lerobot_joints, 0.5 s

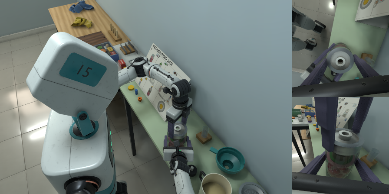R joints 99 26 -125 109 -59 -6 -31, 451 109 87, 21 87 -45, 97 -23 0, 96. L joints 97 29 -79 97 98 -103 -162, 450 105 172, 0 0 -100, 79 62 0, 91. Torso joints 360. Base. Camera 224 -529 1035, 9 71 -70, 98 -17 -4
{"right_j1.pos": 99.5, "right_j2.pos": 26.2, "right_j3.pos": -124.9, "right_j4.pos": 108.6, "right_j5.pos": -58.7, "right_j6.pos": -6.0, "right_j7.pos": -31.1, "right_grip.pos": 75, "left_j1.pos": 96.6, "left_j2.pos": 28.6, "left_j3.pos": -79.4, "left_j4.pos": 96.7, "left_j5.pos": 97.6, "left_j6.pos": -102.7, "left_j7.pos": -162.2, "left_grip.pos": 71, "t1.pos": 360.4, "forward.pos": 0.0, "left.pos": 0.0, "turn_left.pos": 0.0}

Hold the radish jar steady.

{"right_j1.pos": 99.5, "right_j2.pos": 26.3, "right_j3.pos": -124.8, "right_j4.pos": 108.6, "right_j5.pos": -58.8, "right_j6.pos": -5.9, "right_j7.pos": -31.1, "right_grip.pos": 67, "left_j1.pos": 96.4, "left_j2.pos": 28.7, "left_j3.pos": -79.5, "left_j4.pos": 96.9, "left_j5.pos": 97.4, "left_j6.pos": -102.6, "left_j7.pos": -161.8, "left_grip.pos": 82, "t1.pos": 360.4, "forward.pos": 0.0, "left.pos": 0.1, "turn_left.pos": 0.0}
